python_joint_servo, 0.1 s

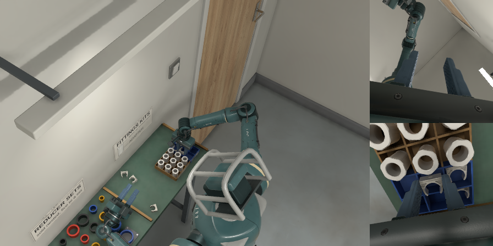R joints 97 64 -120 100 -92 67 127, 435 -360 48, 0 -1 -100, 100 -1 0, 33. L joints 15 3 -4 89 -67 82 -140, 445 30 200, -1 -94 34, 47 29 83, 42. Torso joints 476. Base. Camera -111 683 1764, 29 -55 -78, -83 -55 8
right.servo_j([1.687, 1.119, -2.090, 1.747, -1.603, 1.164, 2.208])
right.gripper.move(0.033)
left.servo_j([0.266, 0.056, -0.068, 1.553, -1.177, 1.433, -2.440])
left.gripper.move(0.042)
torso.move(0.476)
base.move(0.000, 0.000, 0.000)

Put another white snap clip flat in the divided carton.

right.servo_j([1.671, 1.116, -2.092, 1.742, -1.616, 1.141, 2.213])
right.gripper.move(0.048)
